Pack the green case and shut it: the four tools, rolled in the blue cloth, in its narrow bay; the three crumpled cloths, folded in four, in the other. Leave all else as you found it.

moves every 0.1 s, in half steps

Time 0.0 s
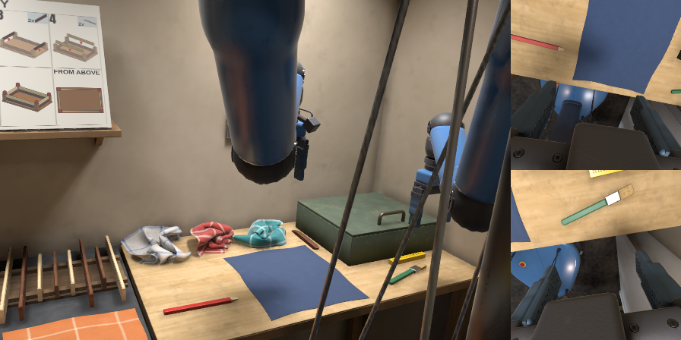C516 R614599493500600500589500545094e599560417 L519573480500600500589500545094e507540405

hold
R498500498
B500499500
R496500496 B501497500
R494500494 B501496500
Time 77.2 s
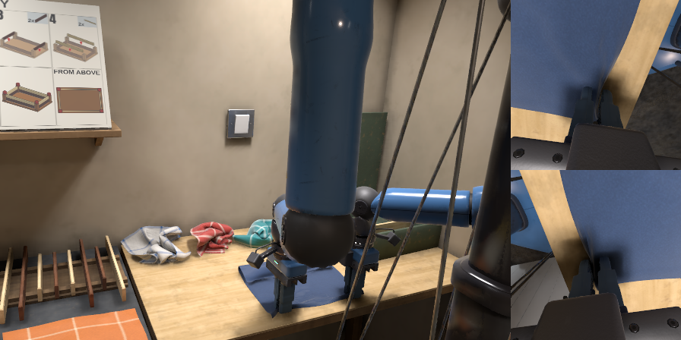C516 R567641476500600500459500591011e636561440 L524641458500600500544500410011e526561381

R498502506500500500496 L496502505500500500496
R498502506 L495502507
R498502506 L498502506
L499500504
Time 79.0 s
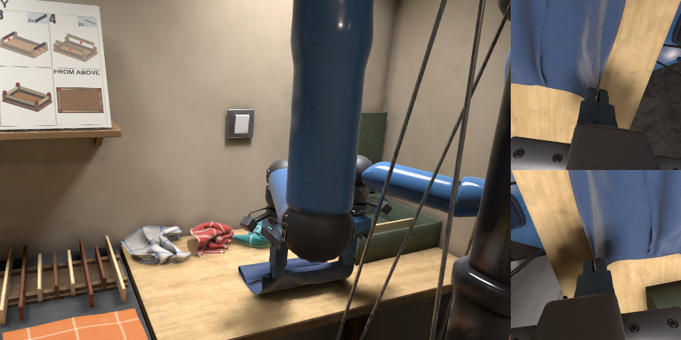C516 R563624487500600500458499591002e629562443 L520623467500600500542500409003e526562388

R472452564 L470452564
R470460570 L468462569
R467472573 L467474573
R467484573 L466484575
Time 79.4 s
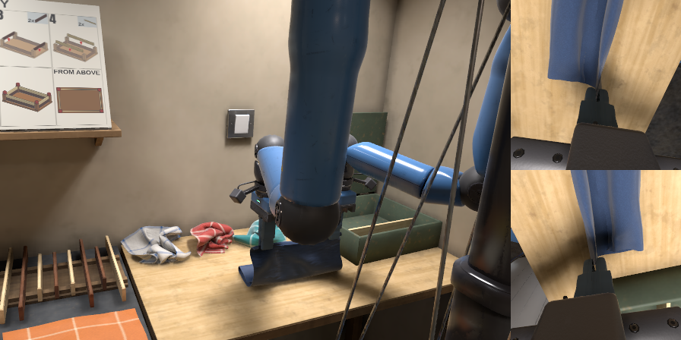C516 R556615502500600500458500591002e617563451 L513615483500600500542500409003e525563404

R467498573496500499500 L466496575496500499500
R467510573493500497500 L468510574493500497500
R467524571493500495500 L470524570493500497500
R471536566493500495500 L470536565493500495500
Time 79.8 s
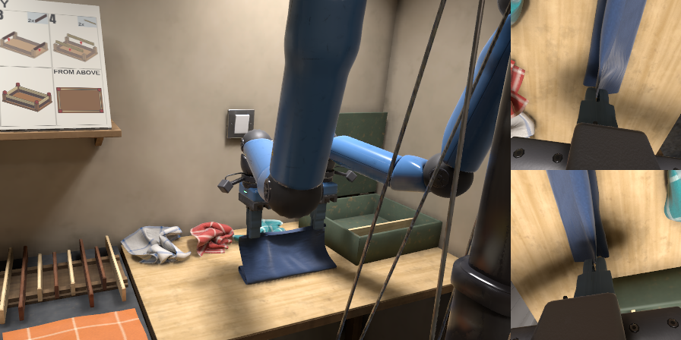C516 R548617518502600495458505591002e604559465 L505617499502600495542495409003e520559424

R474546559493500497500 L473546558493500495500
R475550551494500498500 L477552551494500498500
R482550540496500499500 L482550540496500499500
R487548532496500499500 L486548531496500499500
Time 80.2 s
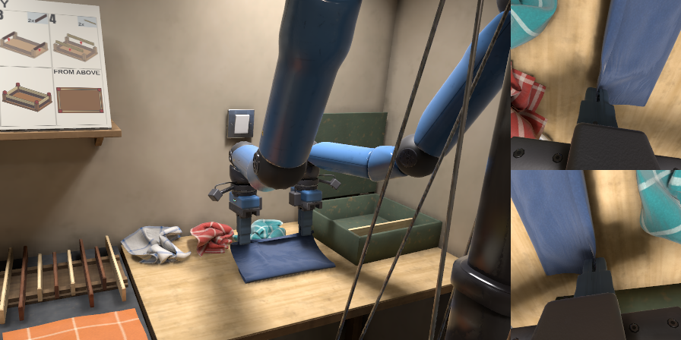C516 R543628530505599490458511590002e593553478 L500628511505599490541489410003e515552441

R488544523496500499500 L491544522496500499500
R491538516496500499500 L493538517496500499500
R497522507 L497522507
hold
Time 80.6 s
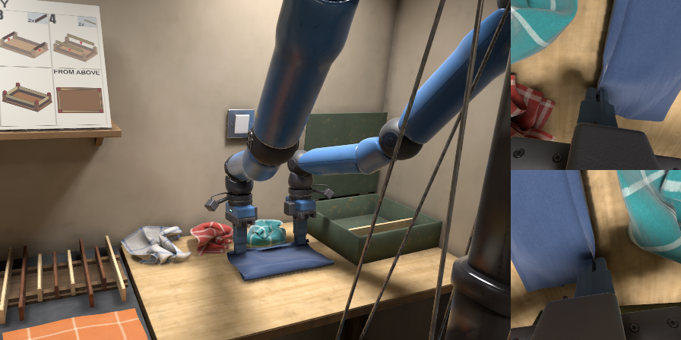C516 R541636534506599487458514590002e587546487 L498636515506599487541486410003e512545452

L501500496
hold
hold
hold
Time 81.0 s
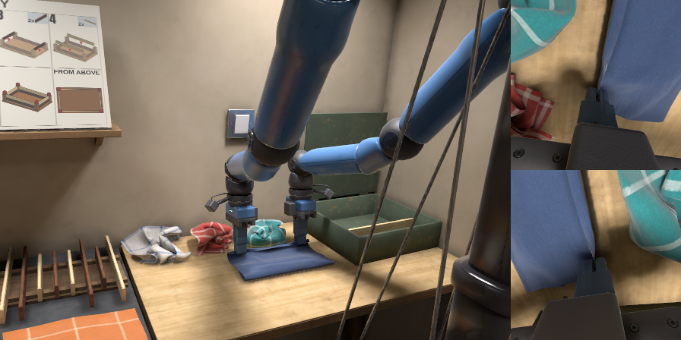C516 R541636534506599488458514590002e587546486 L498636515506599488541486410003e512545451

hold
R497506507 L497504507
R495510513 L492508514
R493508517 L491510516
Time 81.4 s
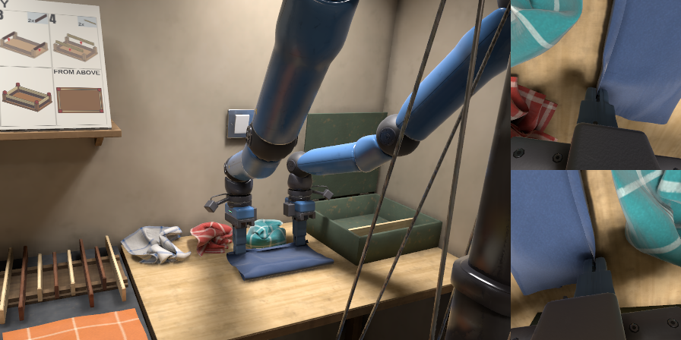C516 R541637535506599488458514590002e585544489 L498637516506599487541486410003e511542455

R494510515 L495510513
R498510506 L498510506
R501510498501500498511 L500510500500500500511
L501506496
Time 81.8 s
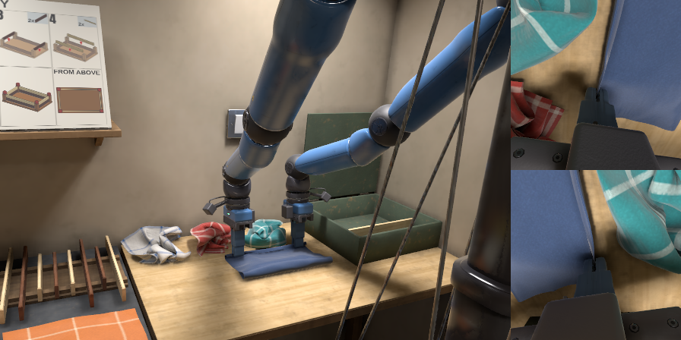C516 R540640537507599488458514590002e581539493 L497640518506599487541486410003e509536461

R501500498
hold
L500500500
hold
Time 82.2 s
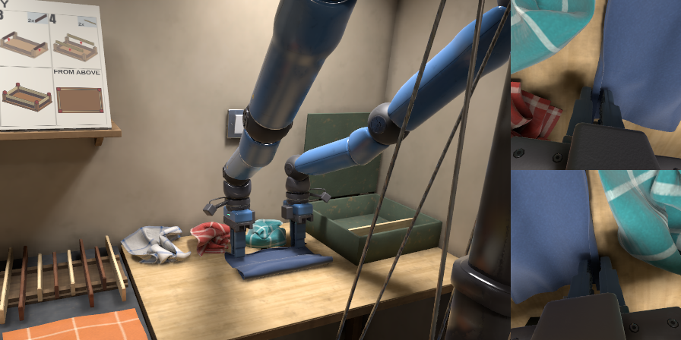C516 R540640537507599488458514590013e581539493 L497640517506599487541486410014e509536462

hold
R497494501 L499494502
R497488503500500500503 L498488506500500500503
R498486506 L498486506
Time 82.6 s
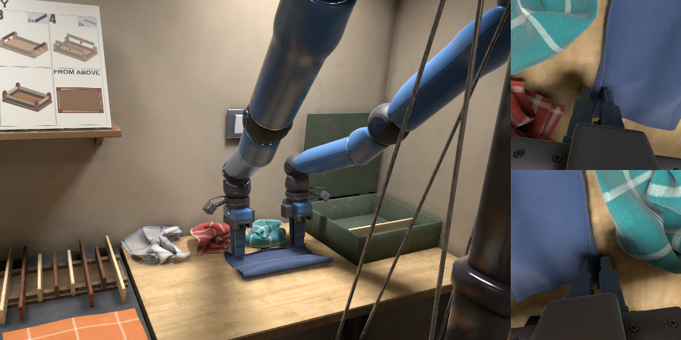C516 R540639537507599488458514590013e581539493 L497639518506599487541486410014e509536461

R498484506500500500516 L498482506500500500516
R499468502 L499468502
R501454496500500500515 L501454498500500500521
R503460475503500503500 L514460480504500501500
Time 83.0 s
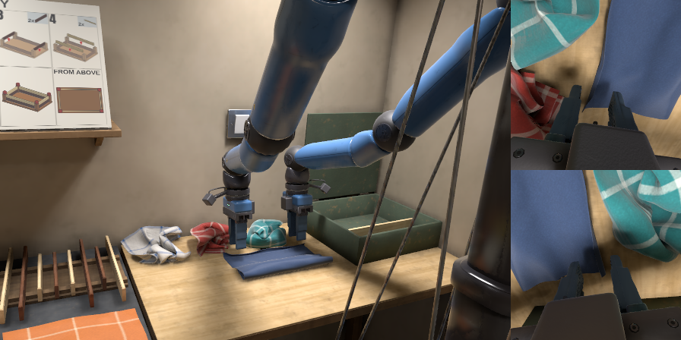C516 R539632538507599488458514590043e584544489 L496632519506599487541486410043e511542455

R507476449507502505500 L533478461507500503500
R510488433507502503514 L543488446507500503514
R509488424509500504500 L550488440509502504500
R509490418510500506514 L553490437510502506515
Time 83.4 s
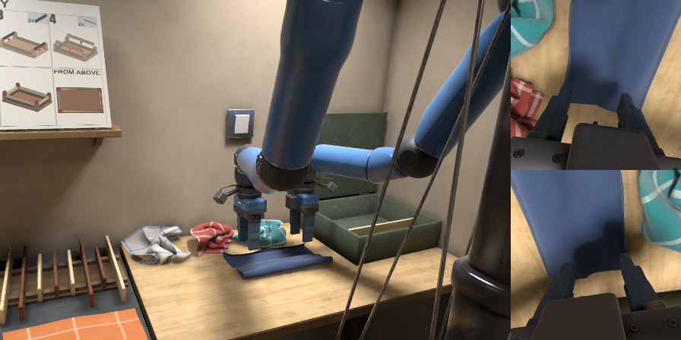C516 R541628525503600494459507591058e595555473 L505628509504600494541493409058e518555435

R509490418510500506500 L553490437510500506500
R509490428509500504500 L546490445509500504500
R505494461 L525494469
R500500489 L507500492
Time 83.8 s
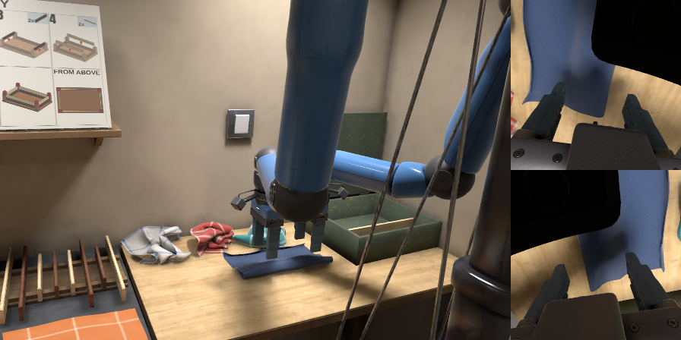C516 R543626510500600501459499591071e605560461 L514626497500600500541500409072e523560419

hold
hold
hold
hold
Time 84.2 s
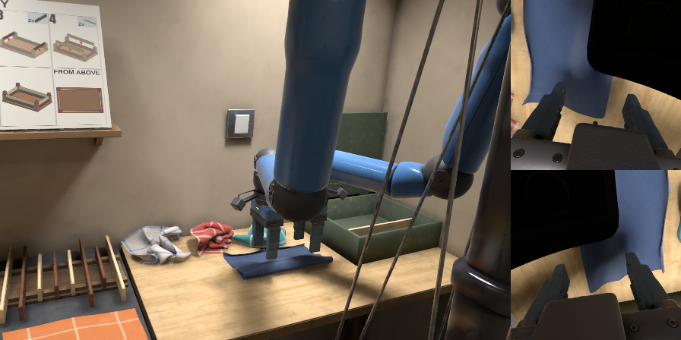C516 R542626511500600500459500591071e605560461 L514626498501600500541500409072e523560419

L503498497
R501498496
hold
hold
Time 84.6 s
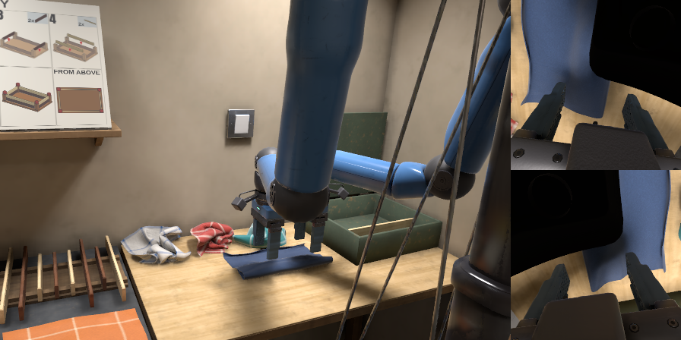C516 R543626510500600500459500591071e605560461 L514626498500600500541500409072e523560419

R499516502500500500503 L500516500
R499532502500500500504 L500532500500500500504
R499538502 L500538500
R499536502 L500536500
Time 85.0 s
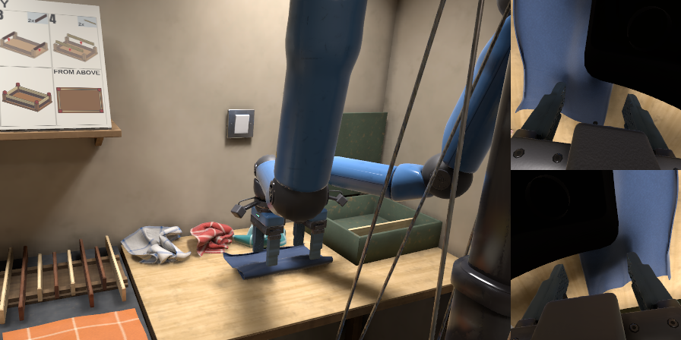C516 R542632510500600500459500591075e604560462 L514632498500600500541500409072e523560420

R500528500 L498530499
R500522500 L500522500
R500520500 L500520500
R501520498 L500518500
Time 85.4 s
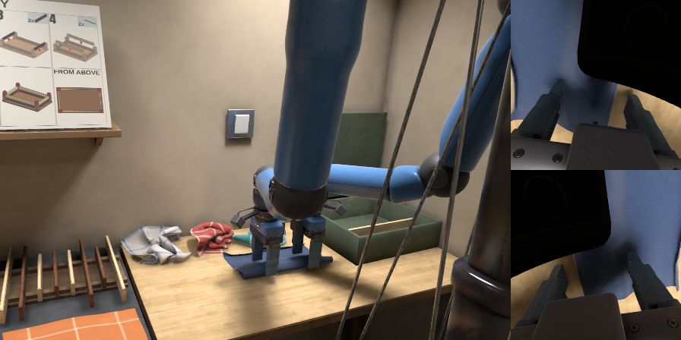C516 R542638511500600500459500591075e603560462 L514638498501600500541500409076e523560421

R500518500 L500516500
R500512500 L500512500
R500506500 L500508500
L500502500
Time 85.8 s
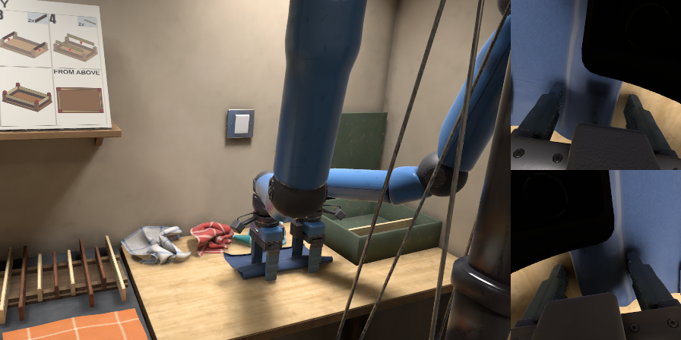C516 R542641511500600500459500591075e602559463 L514641498500600500541500409076e523560422

hold
R500498500500500500492 L501500498500500500492
hold
hold
R500500500500500500496
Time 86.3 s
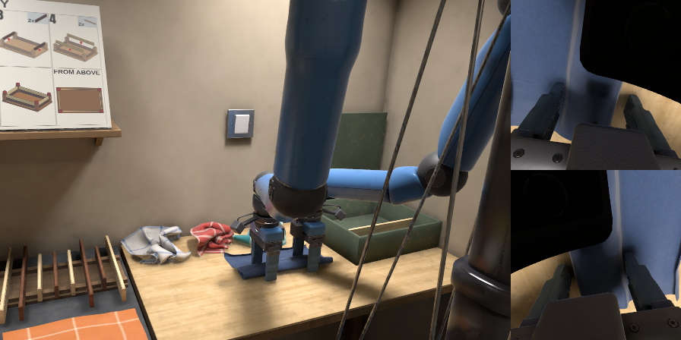C516 R542641511500600500459500591067e602559463 L514641498500600500541500409076e523560422

hold
L500498500500500500496
hold
hold
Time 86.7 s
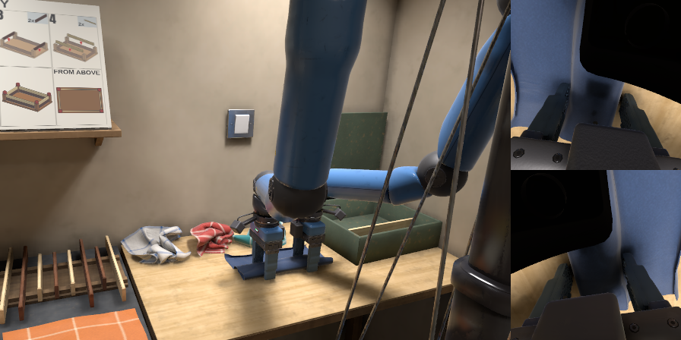C516 R542641511500600500459500591064e602559463 L514641498500600500541500409064e523560422

R500500500500500500492 L500500500500500500492
hold
L500500500500500500497
R500498500500500500492 L500500500500500500492
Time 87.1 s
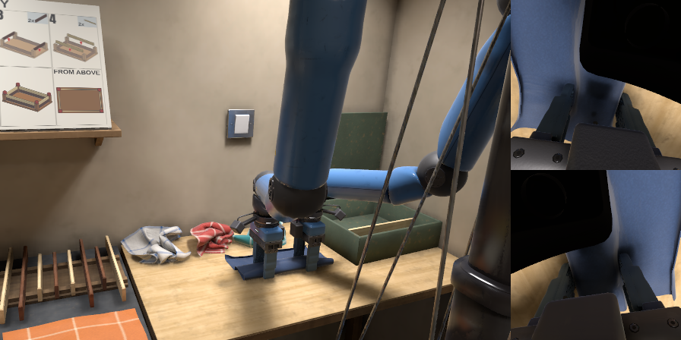C516 R542641511500600500459500591056e602559463 L514641498500600500541500409053e523560422

hold
R501500498500500500495 L501498498500500500495
hold
L500500500
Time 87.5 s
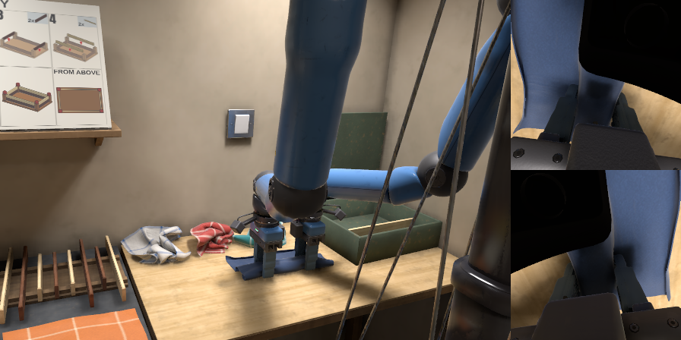C516 R542641511500600500459500591043e602559463 L514641498501600500541500409043e523560421

R500500500500500500492 L500500500500500500492
L500500500
R499500502500500500492 L500500500500500500492
hold
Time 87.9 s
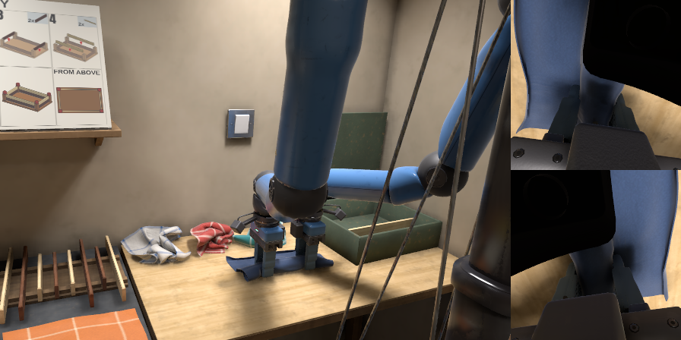C516 R542640510500600500459500591038e602559463 L514640498500600500541500409038e523560422

R499500502500500500492
hold
L501502498499500502492
hold
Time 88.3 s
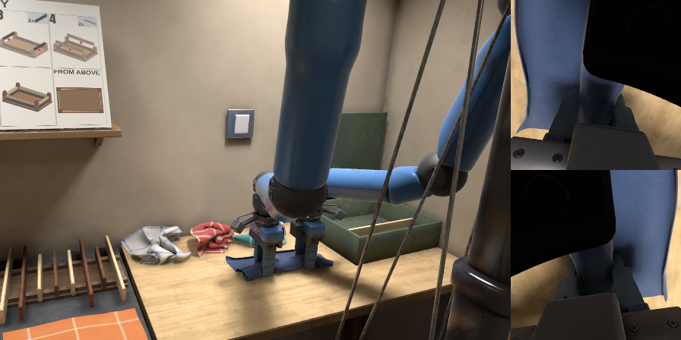C516 R542640511500600500459500591038e602559463 L514641498500600500541500409037e523560422

hold
hold
hold
hold
L501500498
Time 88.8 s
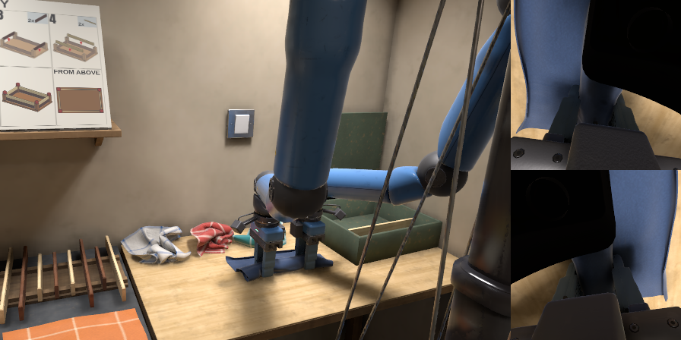C516 R542640511500600500459500591038e602559463 L514641498500600500541500409037e523560422

hold
hold
hold
hold
hold
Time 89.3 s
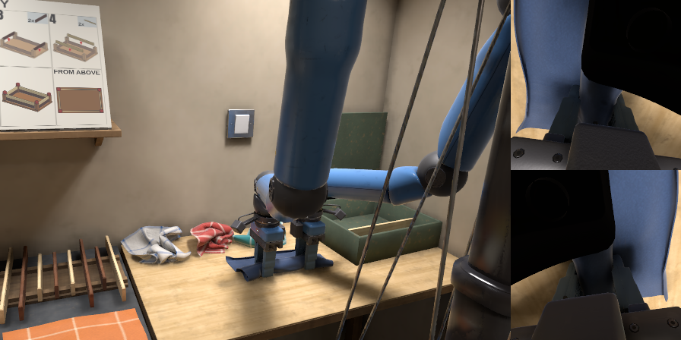C516 R542640511500600500458500591038e602559463 L514641498500600500541500409037e523560422

hold
hold
hold
hold
R500496500 L501494498
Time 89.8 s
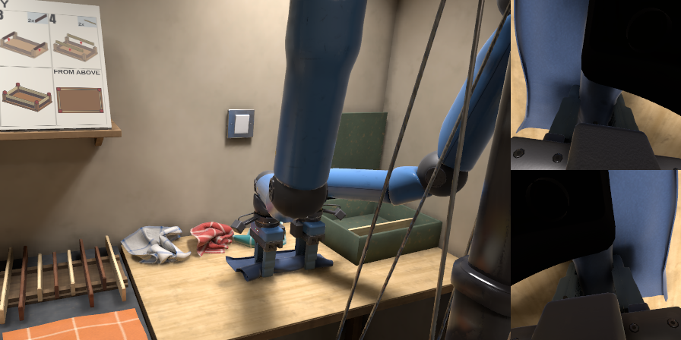C516 R542640511500600500458500591038e602559463 L514641498500600500541500409037e523560422

R500488500502502501500 L501488498
R499480502506502502500 L499480502504502501500
R498472506510500506500 L499472504511502504500
R498470506518500509492 L499470504519500507492
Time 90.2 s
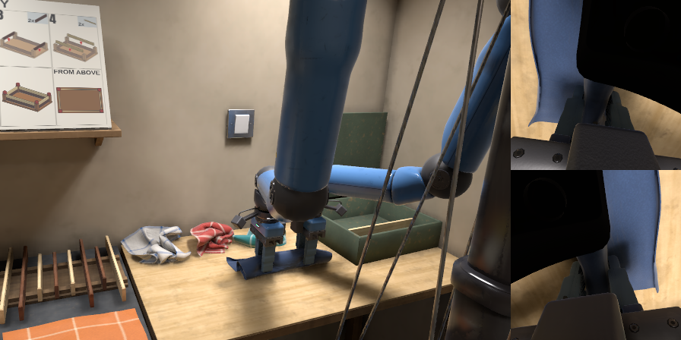C516 R542636511498600504459496591031e605560461 L514636498498600504541504409029e523561418

R497470507524500510500 L497470507524498510500
R496470509528498511500 L496468509526498510500
R493470512527498513492 L494470510527498513492
R493472512527498513492 L493472512529498514492
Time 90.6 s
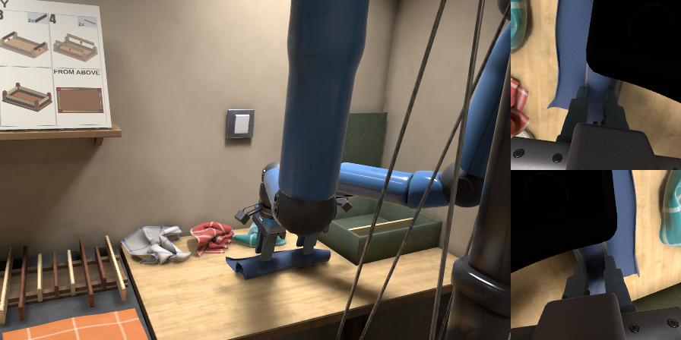C516 R541629513489597523459474588023e612562454 L513630500489597523541525412021e525562408

R493476512527498513500 L496476511527498513500
R495488507516498509493 L498486506516498509494
R499496502506500502500
R501500503500500500496 L499500502500500500497
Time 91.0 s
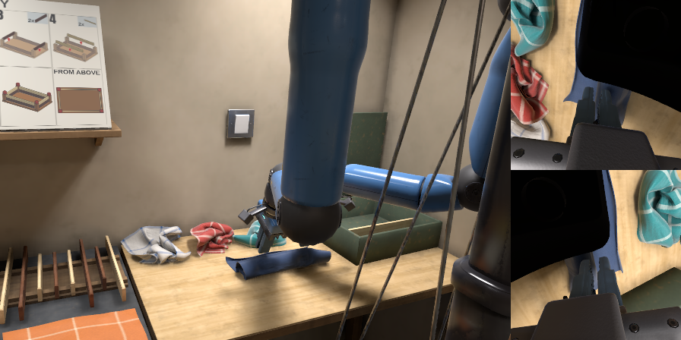C516 R540626515483592536460461583010e616562451 L512626502483592535540539417009e525563402

hold
R500500500500500500497
hold
R501498498500500500519 L501498498500500500518
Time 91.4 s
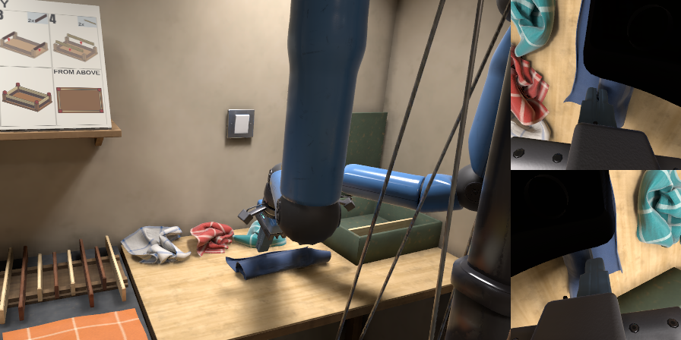C516 R540626515483592535460461583000e616563451 L512626502483592535540539417001e525563402

R508494501493500497500 L494494493493500497500
R517486505484500491539 L486486488484500491538
R523482507478498489500 L482482486478500489500
R525482508477498488540 L481482484477500488534
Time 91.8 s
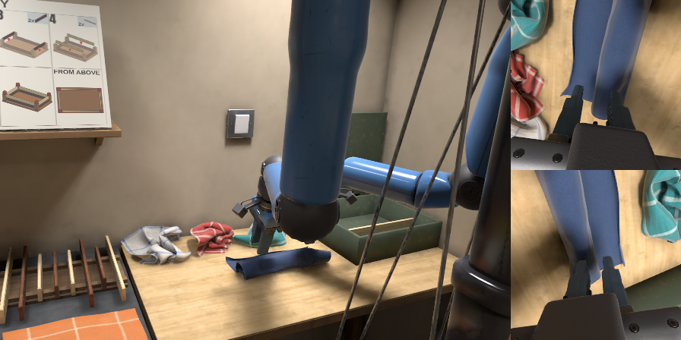C516 R544624516487596525458472586026e614562453 L510624499488596525542528413039e525562405

R525480508477500488533 L481480484477500488500
R526480506477500488538 L481480484477498488526
R526480504477500488500 L481480482477498488500
R526480506477500488500 L481480484477500488500
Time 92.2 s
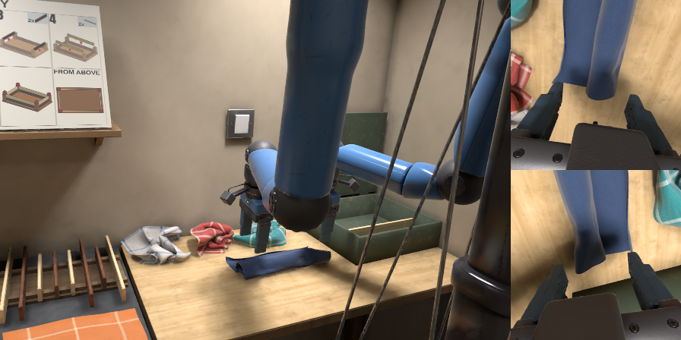C516 R549619517496600507456491590078e610561458 L505619496497600508544508411078e523562413

R517486505484500491500 L487484490483500493500
L495494496
R501498498
R501498498
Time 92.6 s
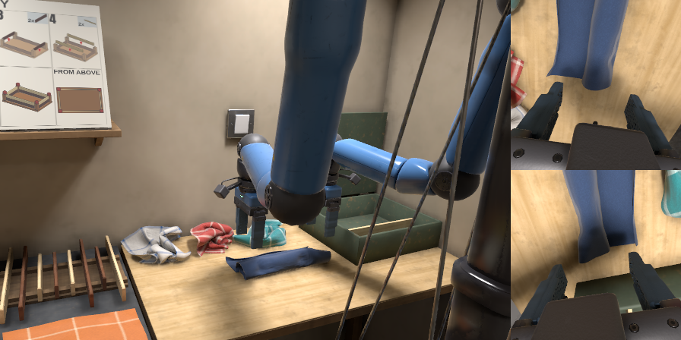C516 R551618518500600500456500590078e608561461 L503618495500600500544500410078e521561416

hold
R500506500e499506502 L501506498e500506500
R500520500e499520502 L500520500e500520500
R500536500e499534502 L499536502e499534502
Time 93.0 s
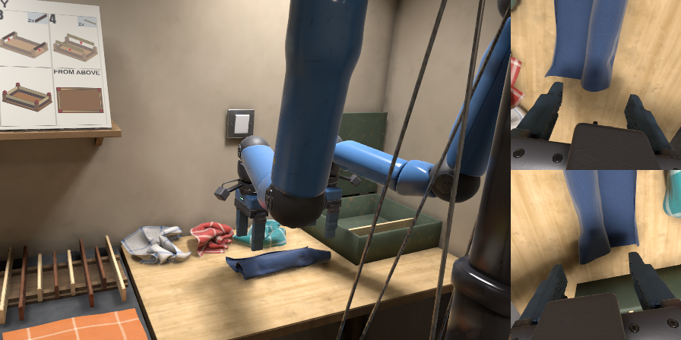C516 R552620518500600500456499590078e608563461 L504620494500600500544500410078e521563416

R500546500e499540502 L499546502e499540502
R500550500e499540502 L500548500e500540500
R500544500e499538502 L501542498e500540500
R500532500e499538502 L501532498e500540500
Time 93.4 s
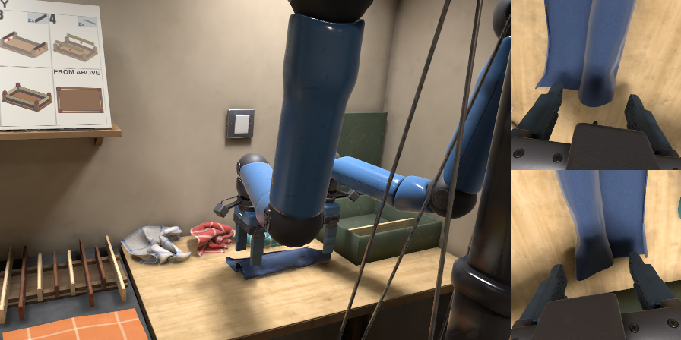C516 R552630518500600500456500590078e608572461 L504630494500600500544500410078e521572416

R500516500e499534502 L500518500e499534502
hold
hold
hold
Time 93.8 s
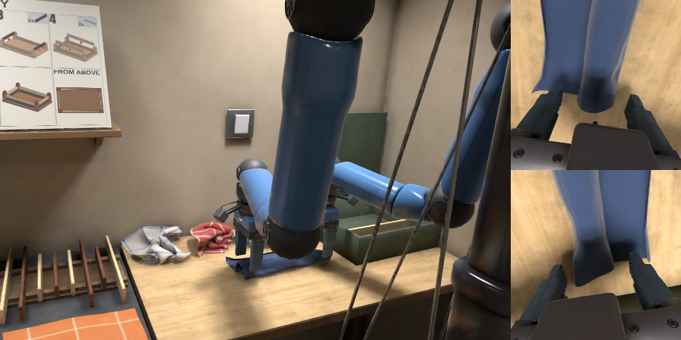C516 R552632518500600500456499590078e608576461 L504632494500600500544500410078e521576416

hold
R501502498 L501502498
R501512498 L501512498
R499524497498500499497 L503524499500500500497
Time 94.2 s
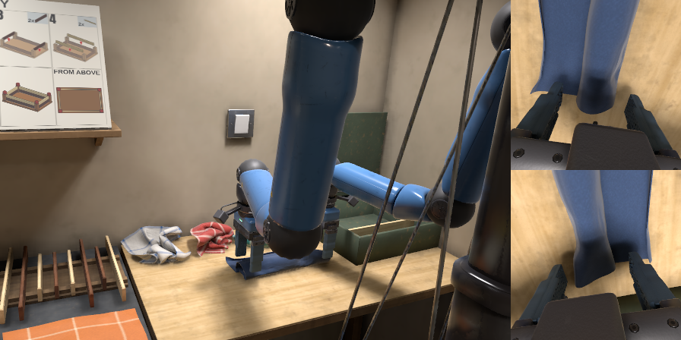C516 R552634518500600500456499590078e608576461 L504634494500600500544500410078e521576416

R499528497 L502528501
R501526498 L502528501
R501520498 L502520501
R501512498 L502512501
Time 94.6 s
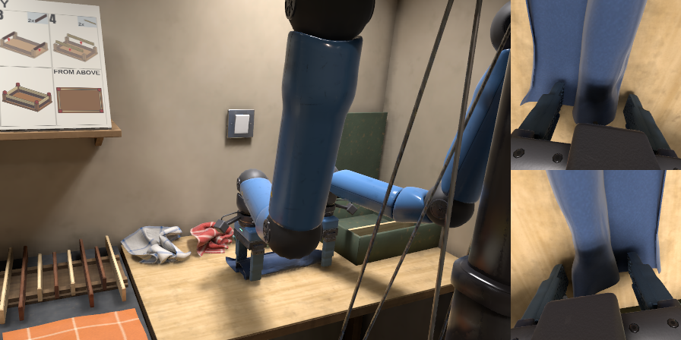C516 R552639517500600500456500590075e608576461 L504639494500600500544500410075e521576416

R500508500 L500508500
R500508500 L501508498
hold
hold
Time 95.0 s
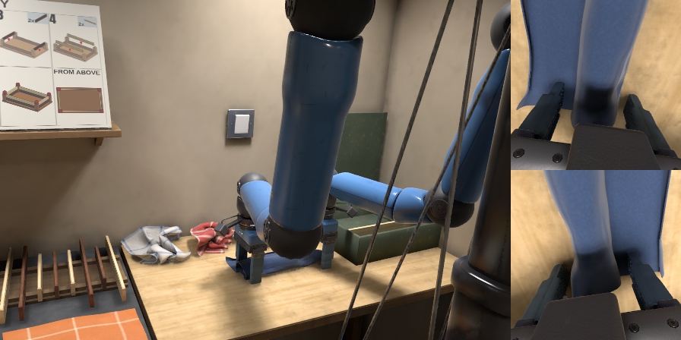C516 R552641517500600500456500590075e608576461 L504641494500600500544500410075e522576416

R500500500502500501491 L500500500500500500491
hold
hold
hold
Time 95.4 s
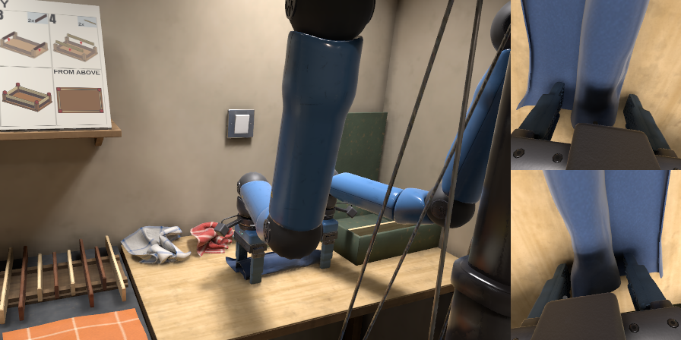C516 R552641517500600500456499590066e608576461 L504641494500600500544500410075e521576416

hold
hold
R500500500500500500490 L500498500500500500490
hold
